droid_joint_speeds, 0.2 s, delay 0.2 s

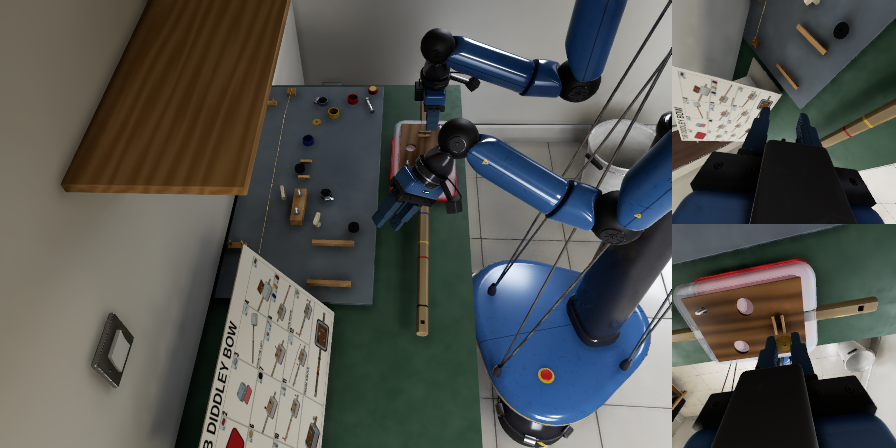R joints 18 -9 120 0 -111 -4, 354 -305 115, 0 1 -100, -24 -97 -1, 22. L joints -35 7 106 -29 -84 -47, 539 27 188, 63 15 -76, -74 -16 -65, 40. Torso joints 801. Base. Camera 687 723 1142, -4 -60 -80, -98 16 -8

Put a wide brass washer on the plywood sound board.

[0.03, -0.01, 0.01, 0.00, 0.00, -0.03, 0.80, -0.01, -0.01, 0.01, -0.01, -0.01, 0.00, 0.58, 0.000, 0.000, 0.000, 0.00]
